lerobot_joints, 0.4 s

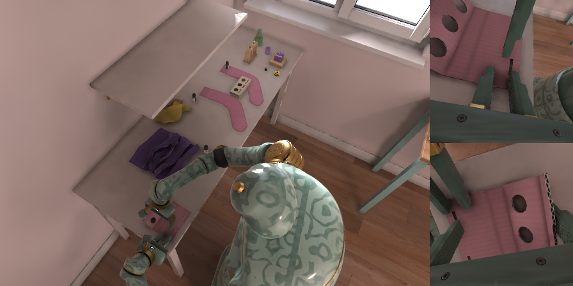R joints 53 16 -61 92 83 -105 17, 471 -18 38, 7 24 -97, 97 -23 1, 110. L joints 43 33 -61 87 -97 66 84, 420 33 18, -16 -82 -56, -98 20 -1, 20. Torso joints 313. Base. Camera 143 293 1226, 17 -53 -83, -94 -33 2
{"right_j1.pos": 52.7, "right_j2.pos": 16.3, "right_j3.pos": -61.0, "right_j4.pos": 92.1, "right_j5.pos": 83.3, "right_j6.pos": -105.4, "right_j7.pos": 17.0, "right_grip.pos": 100, "left_j1.pos": 43.4, "left_j2.pos": 33.0, "left_j3.pos": -61.4, "left_j4.pos": 87.1, "left_j5.pos": -96.5, "left_j6.pos": 66.3, "left_j7.pos": 84.4, "left_grip.pos": 18, "t1.pos": 313.2, "forward.pos": 0.0, "left.pos": 0.0, "turn_left.pos": 0.0}

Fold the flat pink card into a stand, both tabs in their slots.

{"right_j1.pos": 54.1, "right_j2.pos": 18.3, "right_j3.pos": -64.3, "right_j4.pos": 104.6, "right_j5.pos": 88.7, "right_j6.pos": -112.4, "right_j7.pos": 31.1, "right_grip.pos": 100, "left_j1.pos": 43.3, "left_j2.pos": 32.7, "left_j3.pos": -62.1, "left_j4.pos": 86.4, "left_j5.pos": -97.7, "left_j6.pos": 65.8, "left_j7.pos": 84.8, "left_grip.pos": 18, "t1.pos": 312.5, "forward.pos": 0.1, "left.pos": 0.1, "turn_left.pos": 0.0}
